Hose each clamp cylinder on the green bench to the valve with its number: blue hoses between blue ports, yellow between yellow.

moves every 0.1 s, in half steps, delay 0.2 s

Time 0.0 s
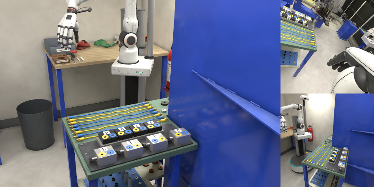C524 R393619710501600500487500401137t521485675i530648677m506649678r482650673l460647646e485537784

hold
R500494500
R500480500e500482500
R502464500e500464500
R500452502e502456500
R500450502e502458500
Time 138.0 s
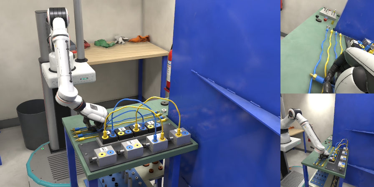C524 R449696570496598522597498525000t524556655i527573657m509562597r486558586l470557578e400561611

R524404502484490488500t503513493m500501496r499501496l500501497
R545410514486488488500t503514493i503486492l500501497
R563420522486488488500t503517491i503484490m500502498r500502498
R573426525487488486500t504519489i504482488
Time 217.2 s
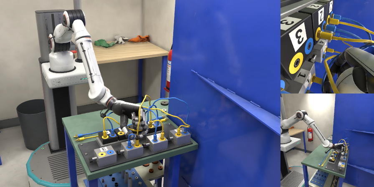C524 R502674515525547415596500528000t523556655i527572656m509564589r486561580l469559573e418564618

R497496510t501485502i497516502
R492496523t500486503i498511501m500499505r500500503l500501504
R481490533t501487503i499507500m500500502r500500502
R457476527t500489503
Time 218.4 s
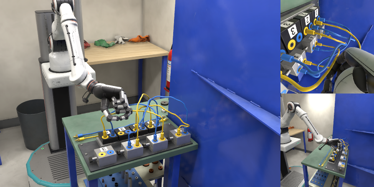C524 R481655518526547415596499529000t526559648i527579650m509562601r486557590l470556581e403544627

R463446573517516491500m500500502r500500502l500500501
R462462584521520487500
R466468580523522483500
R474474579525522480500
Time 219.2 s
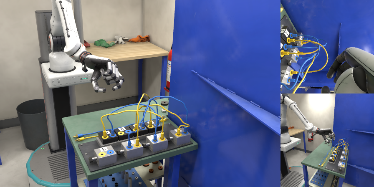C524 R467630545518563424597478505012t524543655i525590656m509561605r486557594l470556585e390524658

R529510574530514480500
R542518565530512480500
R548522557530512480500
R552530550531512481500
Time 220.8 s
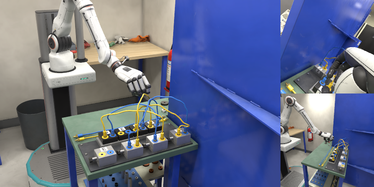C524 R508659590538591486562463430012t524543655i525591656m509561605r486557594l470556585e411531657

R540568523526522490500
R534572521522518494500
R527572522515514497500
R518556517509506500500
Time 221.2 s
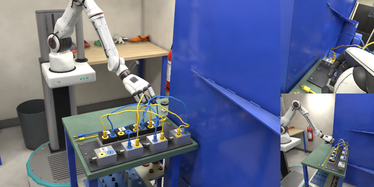C524 R519673595544590498547476415012t524543655i525591656m509561605r486557594l470556585e424539653

R509538512
R502516505500500500500
R498504503
hold
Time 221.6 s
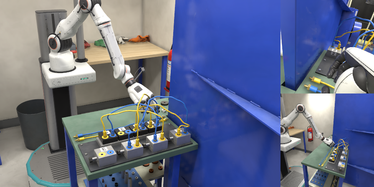C524 R524686599544590503541483411012t524543655i525591657m509561605r486557594l470556585e433547651

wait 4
R496496500
hold
hold
hold
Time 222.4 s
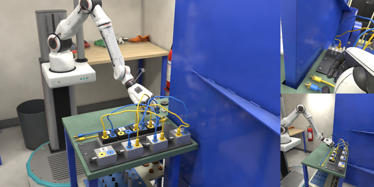C524 R524687600544590503541483411012t524543655i525591657m509561605r486557594l470556585e434547651

R507522504501498498500t500508500i500495500
R515546506501496498500
R515552506i501495500
R510536503i501495500
R501524503i501495500
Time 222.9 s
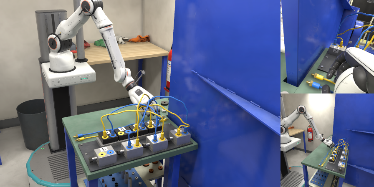C524 R526692600545589504543483411005t524549655i525587657m509561605r486557594l470556585e437551649

R497516501t500501500i500495500
R497506501t500503500i500495500
R497504501i501495500
R497504501t500503501i501495500
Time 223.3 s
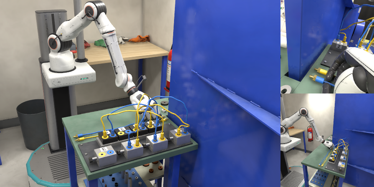C524 R527698600545589505543483411000t525552654i526582657m509561605r486557594l470556585e440556647

Rt499503500i500495499
Rt499503500i500495499
Rt499504500i501495499
Rt499499500i500499499
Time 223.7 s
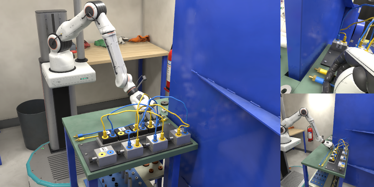C524 R527698600545589505543483411000t525555654i526577657m509561605r486557594l470556585e440556647

Rt500509495i502490494m500501498r500500498l500500498
Rt502518490i504481488m500500496r500500496l501500496
Rt503525486i505475483m500500495r500500496l501501496
R497500501498498499500m500500495r500500496l501501496
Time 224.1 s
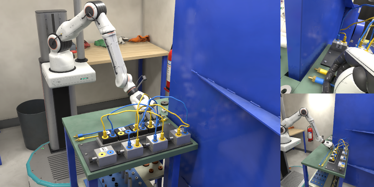C524 R527698600545589504543483411000t525555655i526576657m509561605r486557594l470556585e440556647

R491474511495488497500m500500495r500500496l501501496
R485440523490476494500i505476483m500500496r500500496
R473424535486468492500t503525485m500500496r500501496l500501497
R461434545487464495500m500500496r499501496l500501497
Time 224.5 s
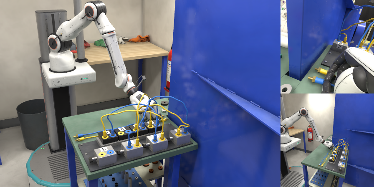C524 R527697601545589505546481413000t526556654i527575657m509562598r486557588l470557579e439555647

R450446552489464496500m500500496r499501496l500501497
R442450554490462497500m500500496r499501496l500501497
R439456555493462496500m500501497
R437456554494462494500r500502498l500501498
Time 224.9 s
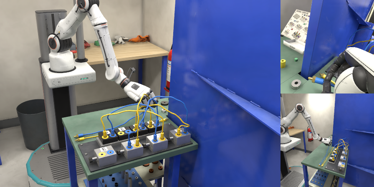C524 R520683610547588506564471429000t525556654i526575657m510562593r486558583l470558575e429544650

R437454554494462494500m500502498r500502499
R438450550492462493500r500502499
R439444546491462492500r499502499
R443440544492464491500
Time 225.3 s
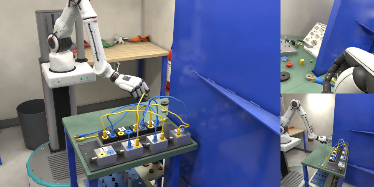C524 R507673622548587512579464451000t526556654i526575657m510563590r486559580l469559572e418536651

R448434539492464491500
R453428535490464490500
R456422530487464490500
R460420526485466489500
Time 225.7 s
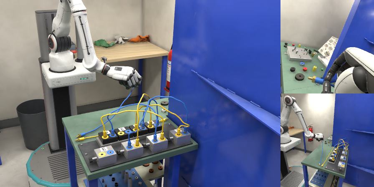C524 R496661632549585517586455476000t526556654i526575657m510564589r485561579l469559572e405529655

R463414521484468488500
R467410518481470489500
R468406512476474489500
R470400504473478487500
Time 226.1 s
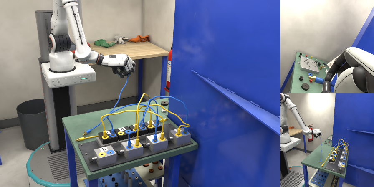C524 R488643638552583519584446502000t526556654i526575657m510564589r485561579l469559572e392523665

R473400491471484486500
R476408477469492485500
R484426452468498487500
R492452424466504490500
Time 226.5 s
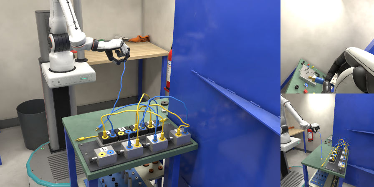C524 R482623638557581510577442526000t526556654i526575657m510564589r485561579l469559572e380520681

R500484406469506494500
R505512402470508497500
R508532401471508498500
R510540405470506499500
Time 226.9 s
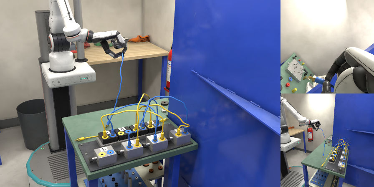C524 R480612623563577490573444539000t526556654i526575657m510564589r485561579l469559572e377520685

R510546405469506501500
R510550409469508501500
R511552412469508501500
R511554412469506503500
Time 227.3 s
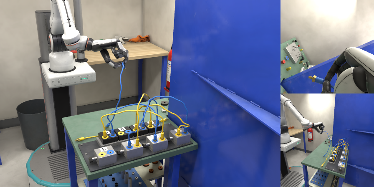C524 R483620601563573472575453547000t526556654i526575657m510564589r485561579l469559572e384521670

R508556413468506505500
R507556414468506505500
R508558417469506506500
R509562415469506506500
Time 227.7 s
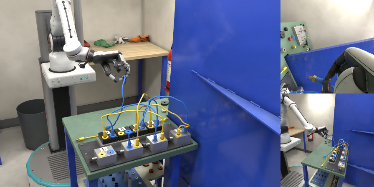C524 R485631583561567457577464553000t526556654i526575657m510564589r485561579l469559572e391525655

R509564418468506507500
R509568423470506508500
R513574429473506508500
R515576437477504508500
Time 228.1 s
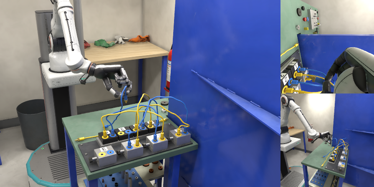C524 R487646562556557439580482557000t526556654i526575657m510564589r485561579l469559572e398533641

R514566455483502506500
R511552472488502505500
R510538483492502502500
R509530489
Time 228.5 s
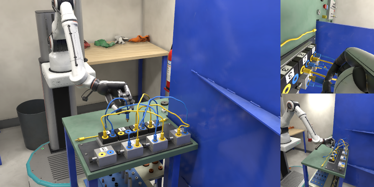C524 R490660548552550430582495557000t526556654i526575657m510564589r485561579l469559572e404544628

R506518494497502501500
Rt502524486i505476483
Rt502521488i505478486
Rt501517491i504482489m500500499r500501498l500501499
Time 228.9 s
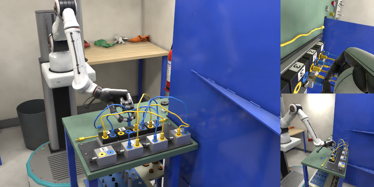C524 R492669544550547427582500557000t526556654i526575657m510564589r485561579l469559572e407550624

Rt500513493i503485491m500501498r500502498
Rt500512494i503487492r500501499
Rm499500500
Rl501499501
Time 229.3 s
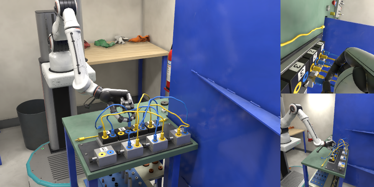C524 R492669544550547427583500556000t526556655i526575658m510564588r485562578l468560571e408550624

Rm500499502r500500501
hold
R497500501
R496502500
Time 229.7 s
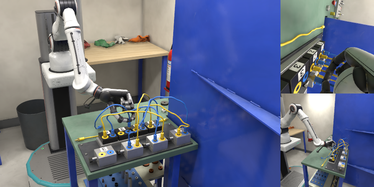C524 R492669544550547427583500556000t528556655i530575658m509564588r486562579l468560572e408550624

R492502498
hold
hold
hold
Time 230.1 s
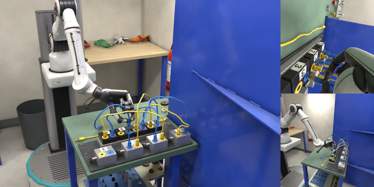C524 R491669544550547427583500556000t528556655i530575658m509564589r486562579l469560572e407550623

hold
hold
R499498502
hold
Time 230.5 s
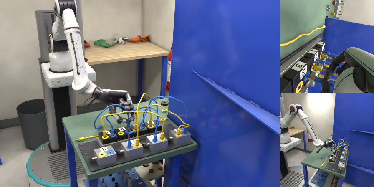C524 R491669544550547427583500556000t528556655i530575658m509564589r486562579l469560572e407550623

hold
hold
hold
hold
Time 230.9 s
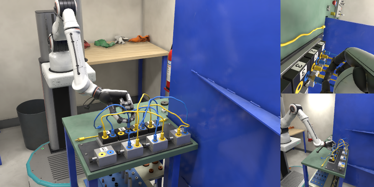C524 R491669544550547427583500556000t528556655i530575658m509564589r486562579l469560572e407550623

R498500499
R498504499
R497510501
R496510503
R495508504
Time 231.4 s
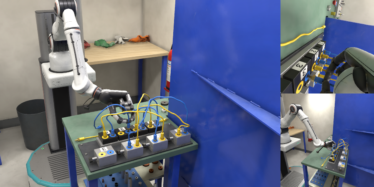C524 R491670543550547427583500556000t528556655i530575658m509564589r486562579l469560572e408550623

R495510504t499515492i500485490
R497512505t499517490i500482488
R498510503t500520489i502480487
Rt502522487i505478485
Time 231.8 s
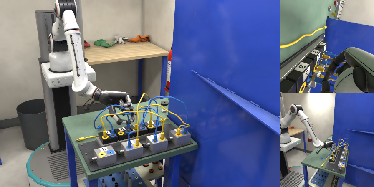C524 R491672544550547427583500556000t527556655i528575658m509564589r486562579l469560572e408551622

Rt502524486i505476483
Rt502525485i505475482
hold
hold
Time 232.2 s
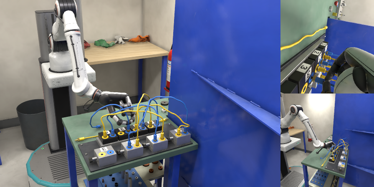C524 R491673544550547427583500556000t526556655i526575658m509564589r486562579l469560572e408552622

hold
hold
hold
R498504503
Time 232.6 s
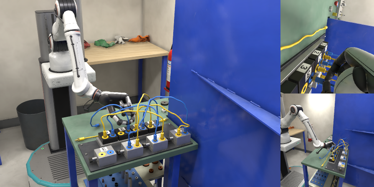C524 R491673544550547427583500556000t526557655i527575658m509564589r486562579l469560572e408552622

R498510503
R498518503
R498522503
R498526503
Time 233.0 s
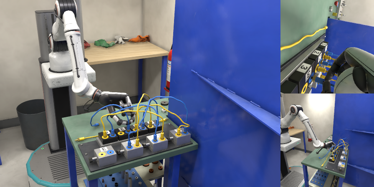C524 R491673544550546427583500556000t526557655i527575658m509564589r486562579l469560572e408552621

R498528503
R498522503
hold
hold
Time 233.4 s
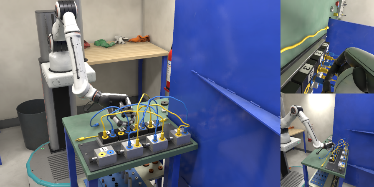C524 R491674544550546427583500556000t526557654i526575658m509564589r486562579l469560572e408553621

hold
R498512503
R498504503
R499498502
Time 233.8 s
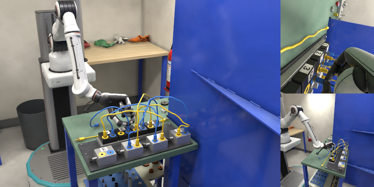C524 R491674544550546427583500556000t526557654i526575658m509564589r486562579l469560572e408553621

R499494502
R499492502
Rt502521487i505478485m500500499r500500499
Rt501520488i504479486
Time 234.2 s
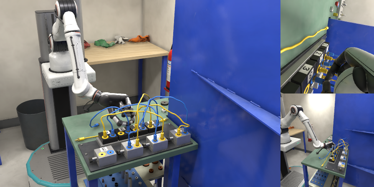C524 R491674544549547427583500556000t526557655i527575658m509564589r486562579l469560572e408553621

Rt502523486i505477484
Ri505476483m500500501r499500500
R499496502t501515490i504485488m500499504r500499502l501499502
R499498502t499499497i500502496m500499508r500497509l501497507
Rt498488500i498514499m499500510r500498509l502496509
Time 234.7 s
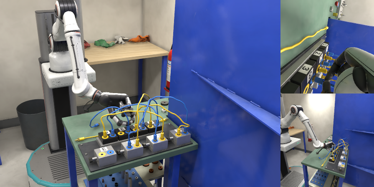C524 R491674544550547427583500556000t526557655i527575658m509564588r486561579l469559572e408552621

Rt498486501i498516500m499499512r500497511l501498509
R495498504t498486502
R492502509t500495500i500504500m500499505l500500503
R484502521m500500503r500500502l500500502
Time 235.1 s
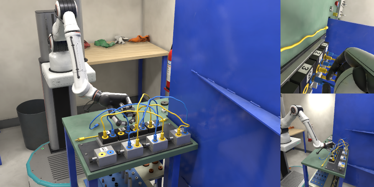C524 R491673544550546427583500556007t525547654i525587656m509563600r486558589l470555581e408552621

R474500538t500501500i500499500
R467502562m500500501
R465504582l501500500
R467502596
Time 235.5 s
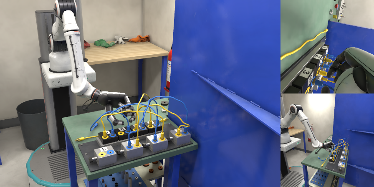C524 R488674549550547427583500556013t524542654i525591657m509562605r486557594l469556585e407550623

R467494591503500499500
R455490560512502500500
R444488519522506501500
R449488497531510499500
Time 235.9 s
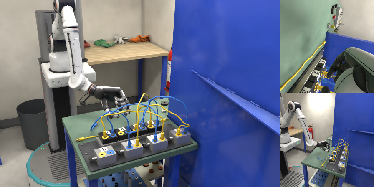C524 R481674567550547427583500556013t524542655i525591657m509562605r486557594l470556585e405544629

R462490495535512499500
R468492496537514500500
R471490495536516502500
R471490495537516503500
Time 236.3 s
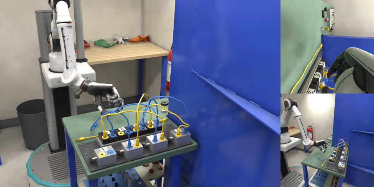C524 R471673570546561435586488549013t524542655i525591657m509562605r486557594l470556585e398539632

R472490496535516504500
R472492496534516505500
R472492496534516505500
R472492496534518505500
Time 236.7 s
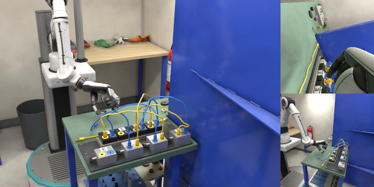C524 R464672570538577449591478534013t524542655i525591657m509562605r486557594l470556585e395536634

R472494496533520507500
R473496494530520508500
R472496496530520508500
R474498497529522510500
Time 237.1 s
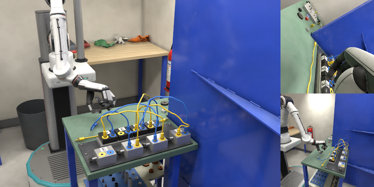C524 R458671570529589465596475516013t524542655i525591657m509562605r486557594l470556585e392534636

R472498496528524511500
R474500497528524511500
R474502497526526510500
R474506497525526509500
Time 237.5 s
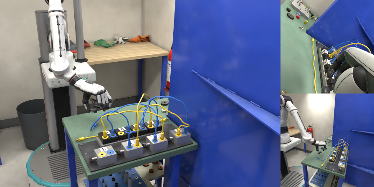C524 R452672570519597482598480495013t524542655i525591657m509562605r486557594l470556585e391533638

R474512497524526511500
R474528497521522512500
R476544498518518513500
R482552499
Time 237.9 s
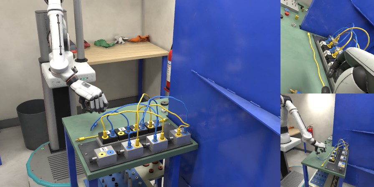C524 R446674569510599499596490473013t524542655i525591657m509562605r486557594l470556585e390533637

R488546500
R495526502499500502500
hold
R499498502
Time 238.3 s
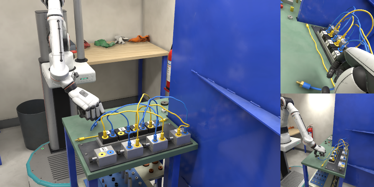C524 R442684569505600508593498465013t524542655i525591657m509562605r486557594l470556585e391538631

hold
R501500503
R502508505508494498500
R500518509517488494500
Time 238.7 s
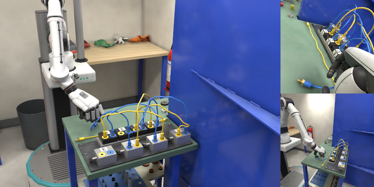C524 R442685569504600507593499464013t524542655i525591657m509562605r486557594l470556585e391538630

R497524510520486493500
R499524511522488494500
R500524512522488494500
R500524512520488493500
